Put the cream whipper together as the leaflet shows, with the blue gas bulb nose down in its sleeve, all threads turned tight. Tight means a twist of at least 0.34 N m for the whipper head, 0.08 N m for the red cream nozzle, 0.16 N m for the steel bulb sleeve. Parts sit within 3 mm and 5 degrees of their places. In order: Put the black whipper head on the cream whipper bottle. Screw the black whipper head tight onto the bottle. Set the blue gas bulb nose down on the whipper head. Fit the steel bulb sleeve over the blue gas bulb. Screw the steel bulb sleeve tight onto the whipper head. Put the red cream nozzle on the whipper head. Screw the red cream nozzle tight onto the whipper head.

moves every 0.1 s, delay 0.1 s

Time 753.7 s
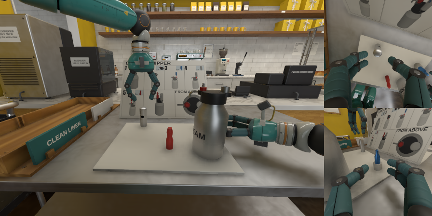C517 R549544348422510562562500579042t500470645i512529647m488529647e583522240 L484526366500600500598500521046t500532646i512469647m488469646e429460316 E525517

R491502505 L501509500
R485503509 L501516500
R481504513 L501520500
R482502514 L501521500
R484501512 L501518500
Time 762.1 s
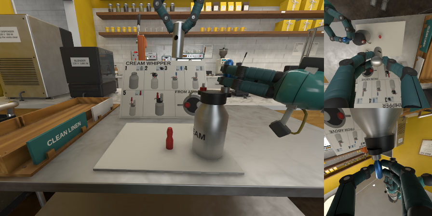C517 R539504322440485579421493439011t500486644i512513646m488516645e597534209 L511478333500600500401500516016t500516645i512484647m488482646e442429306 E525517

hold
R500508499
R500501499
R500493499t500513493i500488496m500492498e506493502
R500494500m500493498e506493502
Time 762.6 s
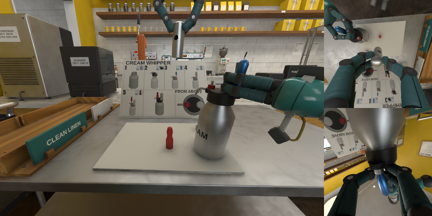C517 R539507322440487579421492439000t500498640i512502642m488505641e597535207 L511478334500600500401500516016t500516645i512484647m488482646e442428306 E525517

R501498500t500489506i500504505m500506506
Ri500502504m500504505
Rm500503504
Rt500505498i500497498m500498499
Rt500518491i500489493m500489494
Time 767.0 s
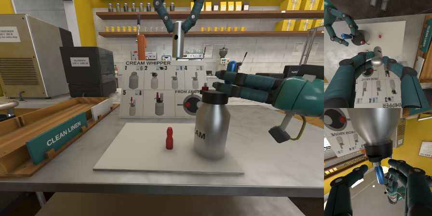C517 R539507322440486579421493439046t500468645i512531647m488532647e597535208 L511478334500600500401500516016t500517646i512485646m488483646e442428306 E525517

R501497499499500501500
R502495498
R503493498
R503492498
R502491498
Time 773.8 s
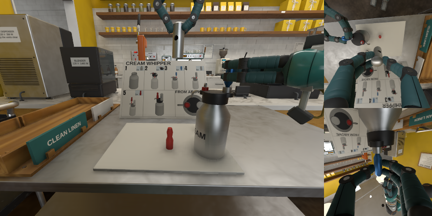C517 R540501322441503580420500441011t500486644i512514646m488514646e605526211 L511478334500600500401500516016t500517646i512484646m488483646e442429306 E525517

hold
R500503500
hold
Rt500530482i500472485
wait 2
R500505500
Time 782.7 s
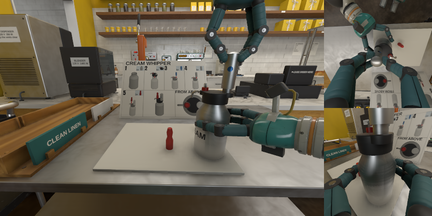C517 R536532327441514579580500560079t500449646i512544646m488546647e576549210 L539496324503600500401503511014t500515645i512485646m488484646e464436306 E525517

R500500500t500499500i500501500m500495500
Rt500507500i500494500m500495500
Rt500523498i500482498m500484498
Rt500539492i500472495m500474495 L500501500
Rt500542490i500470494m500470494 L500502500
Rt500543489i500468493m500468493 L499503500500501499500
L499502501500505499500
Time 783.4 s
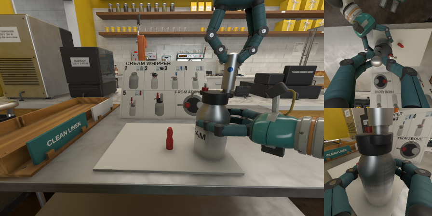C517 R536532327441514579580500560073t500452645i512542646m488542646e576549210 L538497324503600500401503511014t500515645i512485646m488484646e464436307 E525517

Ri500467493 L499501501500517500500
Rt500541490 L500501501500531501500
L500502501500542501500
L500501501500548500500
L500501501500552500500
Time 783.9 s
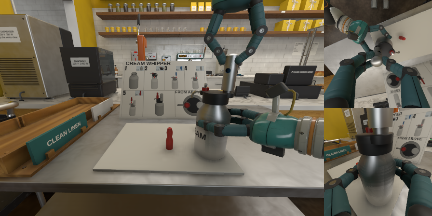C517 R536532327441514580580500560072t500453645i512542646m488542646e576549210 L538497324503600498413504550014t500515645i512485646m488484646e464438308 E525517

L500501501501553501500
L500501501501552501500
L501501500500552501500
L501502500500552500500
L500502500500552500500
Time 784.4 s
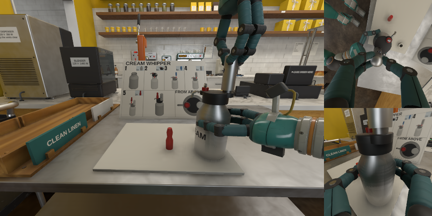C517 R536532327441514580580500560072t500453645i512542646m488542646e576549210 L539497324500600496491504600014t500515645i512485646m488484646e466443309 E525517

L500501500500552501500
L500502499500552501500
L501502499500552500500
L500502499500552500500
L500502499500552500500
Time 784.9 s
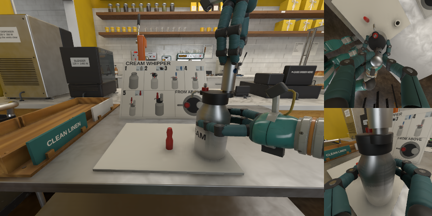C517 R536532327441514580580499560072t500453645i512542646m488542646e576549210 L539497324497600497576504564014t500515645i512485646m488484646e468447310 E525517

L499502499500553500500
L499502499500553501500
L499502499501552501500e498500501
L499502499500551500500
L498502500500552500500
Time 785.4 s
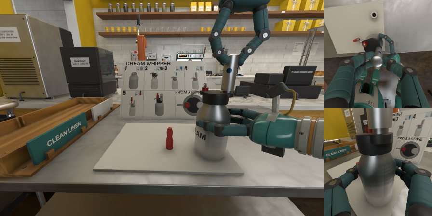C517 R536532327441514580580499560072t500453645i512542646m488542646e576549210 L539497324496600501596504474013t500515645i512485646m488484646e469448310 E525517

L498502500500552500500
L498502500500552501500
L498502500500552501500
L498502500500552501500
L498502500500552501500
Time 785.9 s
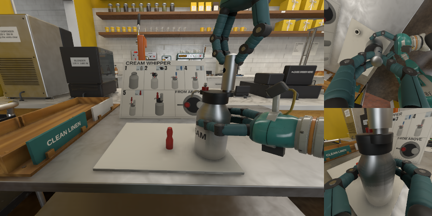C517 R536531325442514580581500559072t500453645i512542646m488542646e575548208 L539496321499600504533504406013t500515645i512485646m488484646e466449310 E525517

L498502501500553500500
L498502501500552500500
L498502501500551501500
L498502501500552501500
L499502502500550501500t500468482i500526487
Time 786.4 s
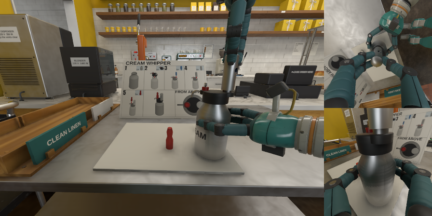C517 R536531325442514580581500559072t500453645i512542646m488542646e575548208 L538496321502600503442504419013t500515645i512485646m488484646e464452312 E525517

L498502502500539500500
L499502501500527500500
L499502501500514500500
L500502501500505501500
hold
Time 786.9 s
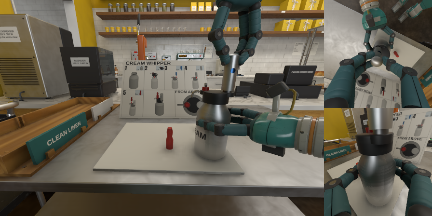C517 R536531325441514580581500559072t500453645i512542646m488542646e575548208 L538496321504600501405504468013t500515645i512485646m488484646e463454312 E525517

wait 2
Lt500483492i500514494m500515494
L499502501500499500500t500499500i500501500m500501500
Lt500501500i500499500m500499500
L499502501500497500500t500503500i500498500m500498500
L500501501499490502500t500503500i500497500m500497500
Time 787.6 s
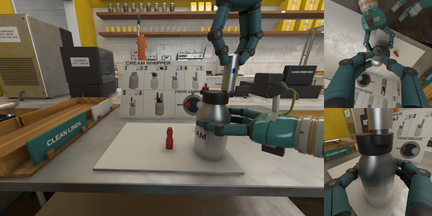C517 R536531325441514580581500559072t500453645i512542646m488542646e575548208 L538496322504600501405504469018t500517645i512483647m488482646e463454312 E525517

L500499501499480503500t500507500i500493500m500494500
L500498500499466502500t500507500i500492500m500492500
L500498499499454501500t500505500i500492500m500495500e502492497
L501500499500449500500i500496500m500498500
L501500499500447500500i500499500
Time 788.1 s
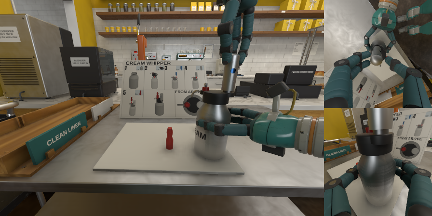C517 R536531325441514580581500559072t500453645i512542646m488542646e575548208 L538496322500600500437500422033t500525645i512474647m488475646e465452311 E525517

L501501499500447500500i500502500
L501500500500447500500
L502500500500447500500
L501500500500448499500
L501500500500448499500
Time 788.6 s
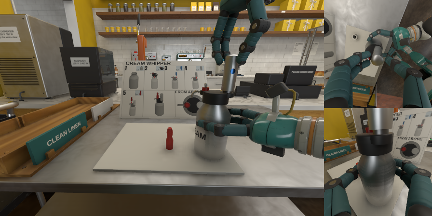C517 R536532327441514579580500560072t500453645i512542646m488542646e576549210 L539497323500600500531500405033t500525645i512476647m488475646e466451312 E525517

L501500501500447500500
L501500501500447500500
L501500501500447500500
L500500501500447500500e499492498
L500501501500447500500
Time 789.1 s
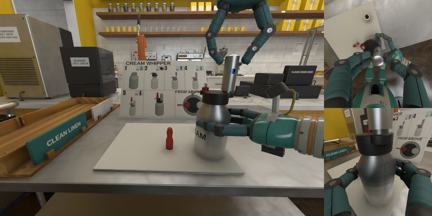C517 R536532327441514579580500560072t500453645i512542646m488542646e576549210 L539497324500600500596500472033t500525645i512476647m488475646e466449311 E525517

L500500501500447500500
L499499501500447500500
L499500501501447500500
L499500501500447500500
L499500501500448499500
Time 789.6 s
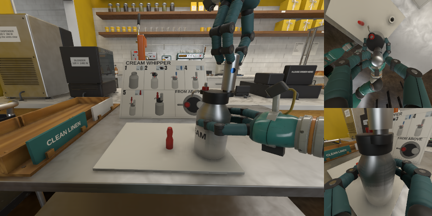C517 R536531325441514580581500559072t500453645i512542646m488542646e575548208 L539495322500600500577500563033t500525645i512476647m488475646e466444309 E525517

L499500501500447499500
L499500500500447500500
L499500500500448500500
L500500500500448500500
L499500500500447500500e500490496
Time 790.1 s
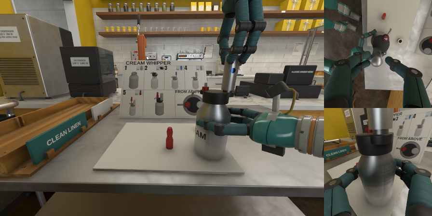C517 R536531325441514580581500559072t500453645i512542646m488542646e575548208 L538495323500600500491500600033t500525645i512476647m488475646e465441308 E525517

L499500499500447500500
L499500499500447500500
L500500499500447499500
L500500499500450499500
L499500499500460500500
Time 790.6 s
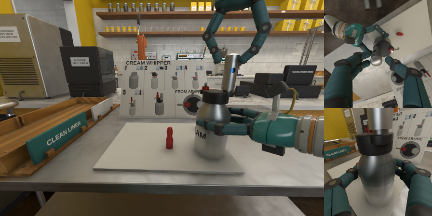C517 R536531325441514580581500559072t500453645i512542646m488542646e575548208 L538495322500600500413500549033t500525645i512476647m488475646e465436306 E525517

L499500500500472500500
L500500500500485500500
hold
hold
L500500500500500500500
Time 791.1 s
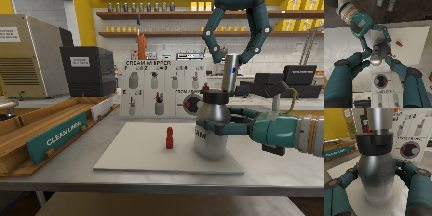C517 R536531325441514580581500559072t500453645i512542646m488542646e575548208 L538495322500600500401500515033t500525645i512476647m488475646e465434305 E525517

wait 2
L501500499t500496500i500505500m500504500
L501500499500499500500
Lt500496500i500505500
Lt500496500i500505500m500504500
Lt500496500i500505500m500504500
Lt500496501i500501500
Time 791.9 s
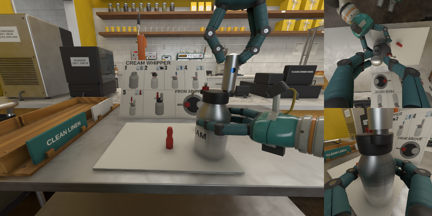C517 R536531325441514580581500559072t500453645i512542646m488542646e575548208 L538495322500600500401500514023t500520645i512481647m488479646e465434305 E525517

Lt500496500i500500499m500504500
Lt500495498i500506498m500504499
Lt500482492i500518494m500514495
L500501500500502500500t500476487i500523491m500520492
L500500500500510500500
L500500501500521500500t500476488
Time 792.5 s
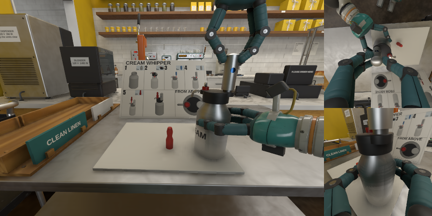C517 R536531325441514580581500559072t500453645i512542646m488542646e575548208 L538495322500600500401500515017t500517645i512483646m488483646e465434305 E525517

L500500501500535500500
L500500501500546500500
L501500501500551501500
L501500500500553501500
L501500500500553500500
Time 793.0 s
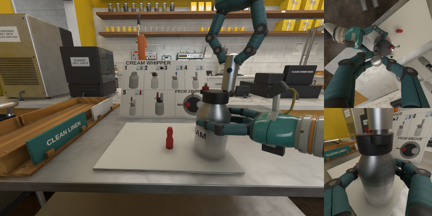C517 R536531325442514580581500559072t500453645i512542646m488542646e575548208 L538496322500600500432500574016t500516645i512483646m488483646e465438307 E525517

L501500500500553500500
L501500500500553501500
L501500499500553501500
L501500499500553500500e501503501
L501500499500553500500
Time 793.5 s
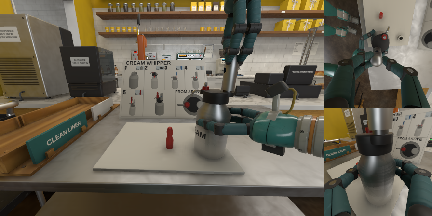C517 R536531325442514580581500559072t500453645i512542646m488542646e575548208 L539496322499600500523501597016t500516645i512483646m488483646e466442308 E525517

L501500499500552500500t500475487i500523491m500519492
L501500499500552500500t500477489i500521492m500518493
L500500499500553500500
L500500498500554500500
L500500498500553500500
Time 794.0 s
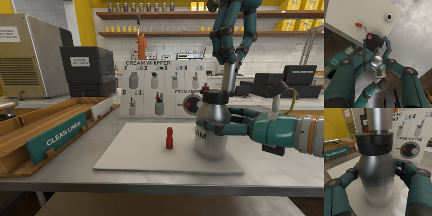C517 R536531325442514580581499559072t500453645i512542646m488542646e575548208 L539496322500600500593500536016t500516645i512483646m488484646e466445309 E525517

L500500499500553500500t500475487i500522491m500519492
L499500499500553500500m500518492
L499500499500553500500t500477489i500521492m500517493
L499500499500552500500
L499500499500553500500
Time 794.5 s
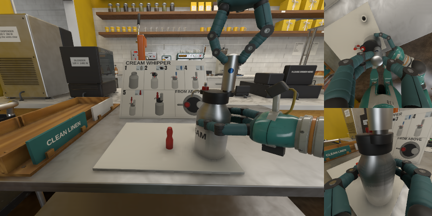C517 R536531325442514580581499559072t500453645i512542646m488542646e575548208 L539496321500600500582500442016t500516645i512483646m488484646e466448310 E525517

L499500499500553500500
L499500499500553500500
L498500500500553501500e499501500
L498500500500553501500
L499500500499552500500t500475487i500522490m500519492
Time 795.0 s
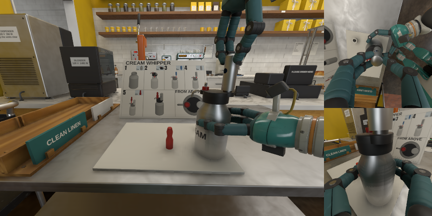C517 R536531325442514580581500559072t500453645i512542646m488542646e575548208 L538496321500600501498501400016t500516645i512483647m488484646e466450311 E525517

L499501500499552500500t500477488i500521491m500517492
L499500501500553501500m500517493
L499500501500551501500
L499500501500541500500
L499500500500528500500
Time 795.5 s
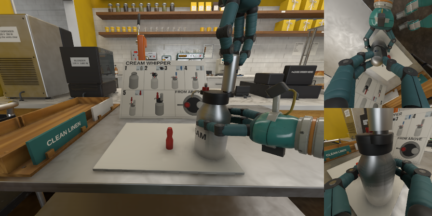C517 R536531325442514580581500559072t500453645i512542646m488542646e575548208 L538496321500600500417500445016t500516645i512483646m488484646e466452311 E525517

L499500500500515500500
hold
hold
L500500500500500501500
hold
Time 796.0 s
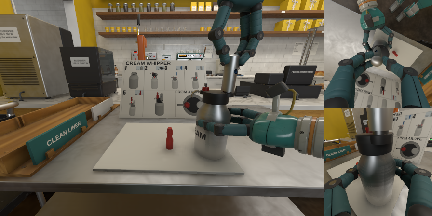C517 R536531325442514580581500559072t500453645i512542646m488542646e575548208 L538496321500600500405500468015t500516644i512483646m488484646e465453311 E525517

hold
Lt500482492i500516494m500513495
L499500500500499500500t500494498i500506499m500505499
Lt500501500i500499500m500499500
L500500500500498500500t500502500i500498500m500498500
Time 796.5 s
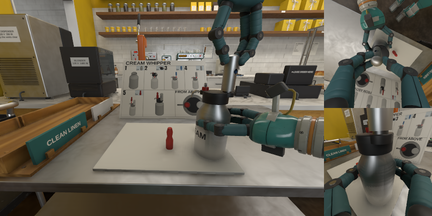C517 R536531325442514580581500559072t500453645i512542646m488542646e575548208 L538496321500600500405500468017t500517645i512482647m488483646e466453311 E525517

L500501500500491500500t500503500i500497500m500497500
L500501499500480500500t500504500i500497500m500496500
L500500499500466500500t500506500i500495499m500494500
L501499499500455500500
L501500500500449500500m500498500
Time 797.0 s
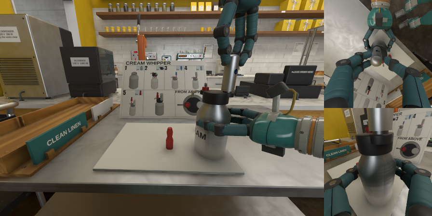C517 R536531325441514580581500559072t500453645i512542646m488542646e575548208 L538496321500600500424500435028t500523645i512477647m488477646e466453311 E525517

L501501500500447500500i500499500m500499500
L501500500500447499500e499493499
L501499499500447499500t500501500
L501499500500447500500
L501500500500447500500
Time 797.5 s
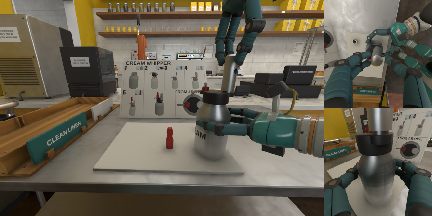C517 R536531325441514580581500559072t500453645i512542646m488542646e575548208 L538496321500600500511500401032t500525645i512476646m488476646e466450311 E525517

L501500500500447500500
L501500501500447500500
L501500501500447500500
L501501501500447499500
L500500501501447499500
